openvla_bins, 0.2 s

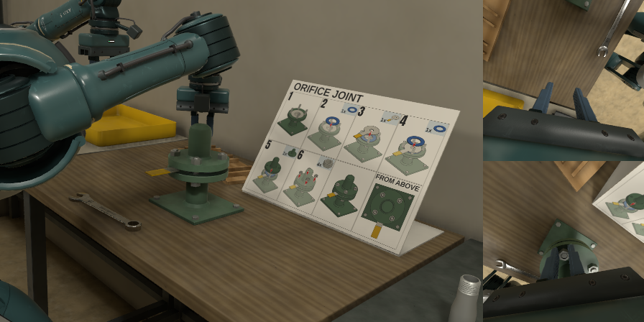R -89 -41 1134, -6 96 27, 100 6 0, 18. L -322 -175 1203, -7 96 28, -61 18 -77, 40. Base. Camera 412, 8 -96 -28

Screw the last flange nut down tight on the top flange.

131 128 127 123 215 153 36 128 128 128 128 128 128 94 128 128 128
